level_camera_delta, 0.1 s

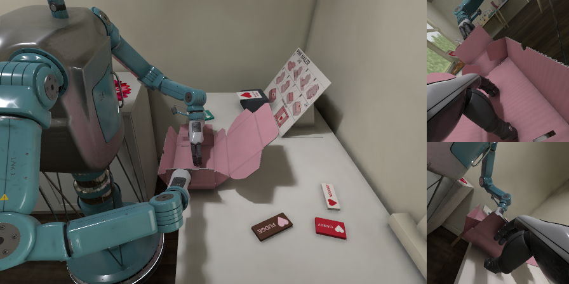R -78 601 531, 7 90 42, 14 -43 89, 43, tips 15 17 125, 21 76 126, 4 76 125. L -57 679 792, 1 100 -1, -15 1 99, 83, tips 15 2 125, 22 -97 125, 4 -96 125. Base. Camera 1446, 1 61 79, 100 -2 0

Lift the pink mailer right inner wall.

R511472535479496503501t500500500i500500500m500500500 L498511503501500501504t503501499i500500500m499495501 B500500500
